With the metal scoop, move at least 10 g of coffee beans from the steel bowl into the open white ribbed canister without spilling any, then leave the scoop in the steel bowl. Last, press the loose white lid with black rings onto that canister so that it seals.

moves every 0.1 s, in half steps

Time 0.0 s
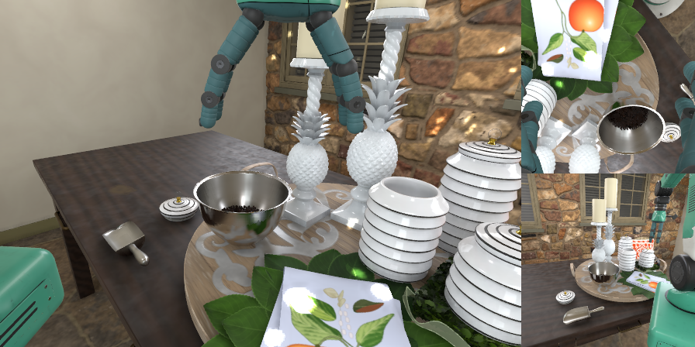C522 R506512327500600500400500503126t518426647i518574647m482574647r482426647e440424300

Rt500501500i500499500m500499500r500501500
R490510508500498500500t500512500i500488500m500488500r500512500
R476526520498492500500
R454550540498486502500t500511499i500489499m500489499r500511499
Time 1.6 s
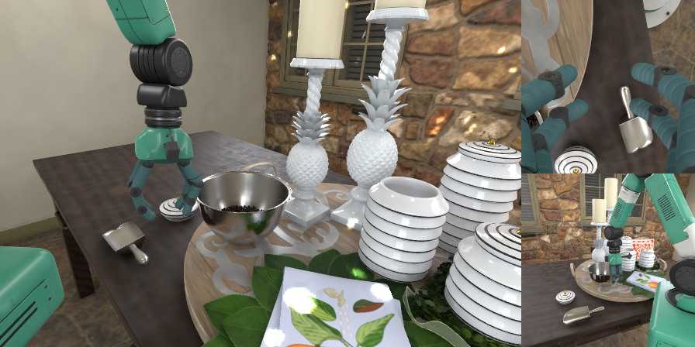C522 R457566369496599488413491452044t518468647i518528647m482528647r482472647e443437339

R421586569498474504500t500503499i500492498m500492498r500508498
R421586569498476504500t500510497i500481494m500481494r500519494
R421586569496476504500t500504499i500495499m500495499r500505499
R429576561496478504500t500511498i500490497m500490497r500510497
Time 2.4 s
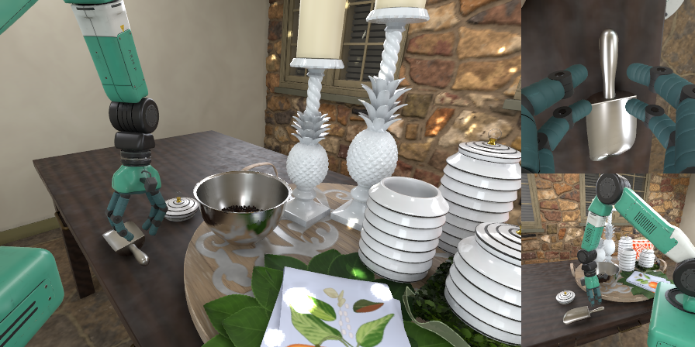C522 R435589388497598483427486433034t518475647i518525646m482525646r482475646e432459367

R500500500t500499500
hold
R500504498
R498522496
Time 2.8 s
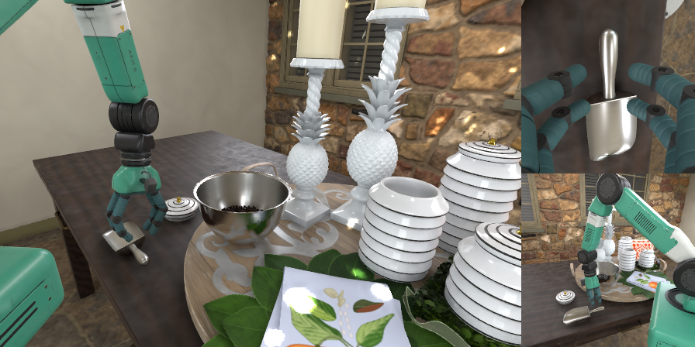C522 R435590388496599483427486433036t518474646i518526646m482526646r482474646e432459367

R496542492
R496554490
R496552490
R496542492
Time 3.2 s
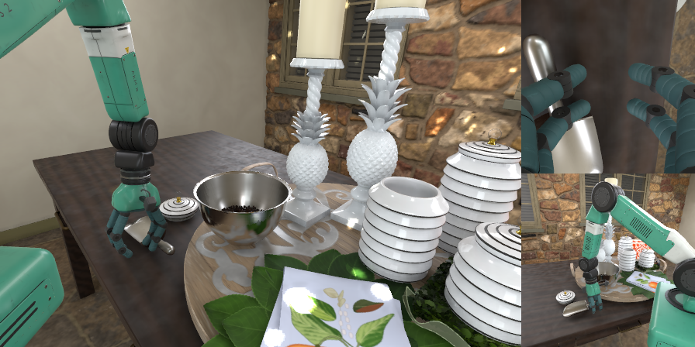C522 R434600386496599483427486433036t518474646i518526646m482526646r482474646e432466372

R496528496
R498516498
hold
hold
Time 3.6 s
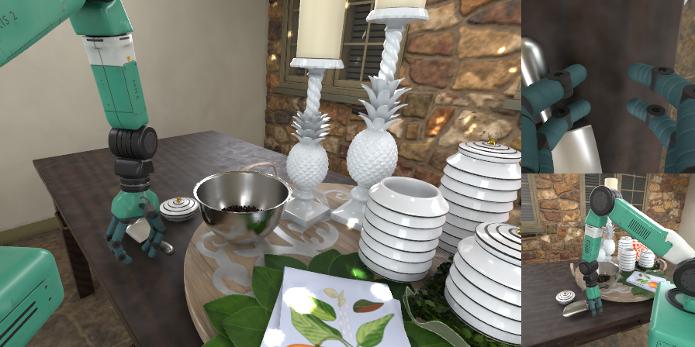C522 R433603386496599483427486433036t518474646i518526646m482526646r482474646e432469374

hold
hold
R500496500
R500486502
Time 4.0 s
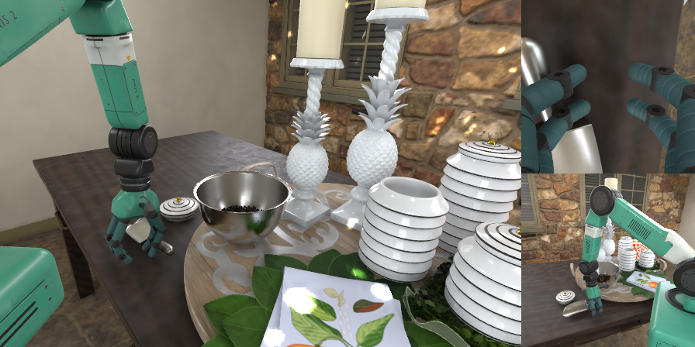C522 R433602386496599483427486433036t518474646i518526646m482526646r482474646e432469374

R502472504
R502454508
R508442514502498500500
R526448532506494496500
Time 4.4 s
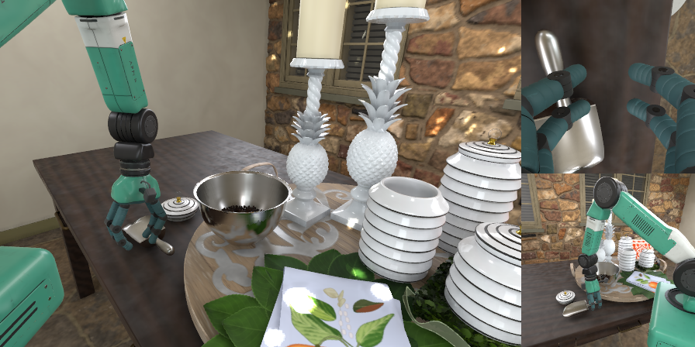C522 R434593388497599484427487433036t518474646i518526646m482526646r482474646e432462370

R544464546508490492500
R548480548508490490500
R538490538506492492500
R522496520504494496500
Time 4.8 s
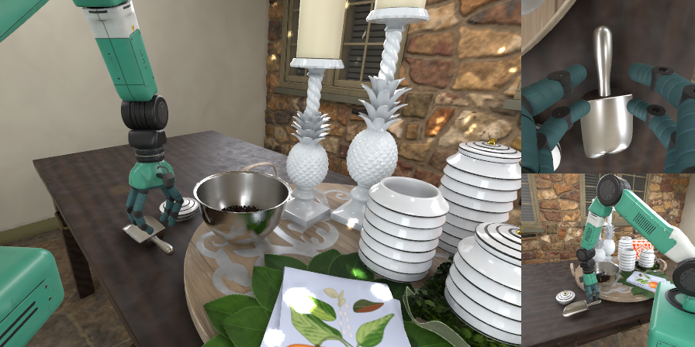C522 R443589396503599489431494428036t518474646i518526646m482526646r482474646e434460368

hold
R502500502
hold
hold
R500520496
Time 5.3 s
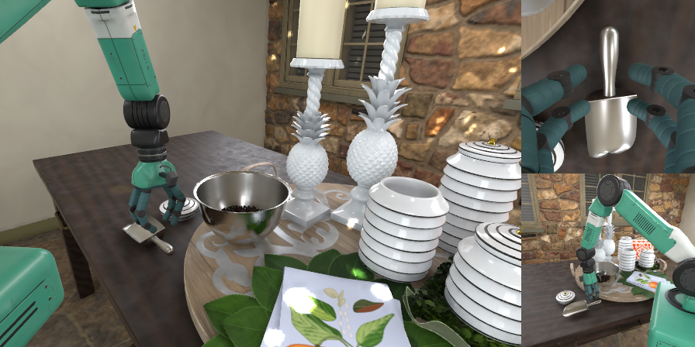C522 R444589397503599490432495427036t518474646i518526646m482526646r482474646e435460368

R498542492500502500500
R500558490
R500554492500502500500
R500544494
